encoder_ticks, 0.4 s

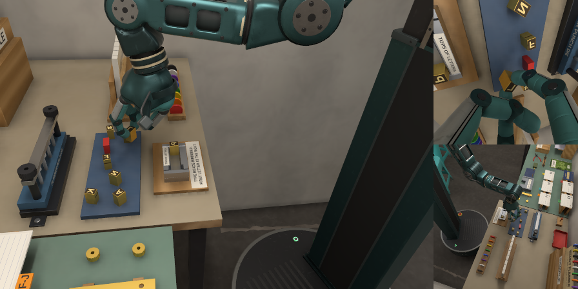R joints 31 21 73 7 -111 24, 453 -234 78, 22 -30 -93, 55 -74 38, 25, tips 0 29 106, 15 8 154, -15 8 154. Torso joints 805. Base. Camera 591 314 487, -40 -67 -62, -88 48 6
2399,2292,2877,2128,787,2322,25,0,29,106,15,8,154,-15,8,154,805,0,0,2048

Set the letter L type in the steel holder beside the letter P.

2356,2192,3029,2239,841,2832,10,0,29,106,2,1,148,-1,1,147,805,0,0,2048
